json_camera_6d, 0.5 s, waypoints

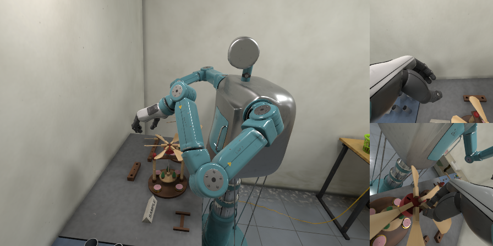R -27 -20 1205, -12 91 40, 32 42 -85, 0, tips 16 36 124, 17 56 126, 6 45 63. L -151 18 747, -23 58 78, 93 -10 34, 31, tips 15 -23 125, 22 -69 125, 4 -70 125. Base. Camera 784, 7 -89 -44
{"right": {"position": [-0.027, -0.020, 1.205], "rotation": [0.940, -0.028, 0.340, 0.320, 0.420, -0.849], "gripper": 0.000, "thumb": [0.016, 0.036, 0.124], "index": [0.017, 0.056, 0.126], "middle": [0.006, 0.045, 0.063]}, "left": {"position": [-0.151, 0.018, 0.747], "rotation": [-0.275, -0.806, 0.524, 0.934, -0.096, 0.344], "gripper": 0.031, "thumb": [0.015, -0.023, 0.125], "index": [0.022, -0.069, 0.125], "middle": [0.004, -0.070, 0.125]}, "base": [0.000, 0.000, 0.000]}

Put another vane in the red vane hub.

{"right": {"position": [-0.030, -0.013, 1.208], "rotation": [0.933, -0.045, 0.356, 0.340, 0.427, -0.838], "gripper": 0.000, "thumb": [0.017, 0.046, 0.121], "index": [0.018, 0.045, 0.122], "middle": [0.006, 0.045, 0.063]}, "left": {"position": [-0.152, 0.017, 0.747], "rotation": [-0.275, -0.806, 0.524, 0.934, -0.096, 0.344], "gripper": 0.032, "thumb": [0.015, -0.023, 0.125], "index": [0.022, -0.070, 0.125], "middle": [0.004, -0.070, 0.125]}, "base": [0.000, 0.000, 0.000]}
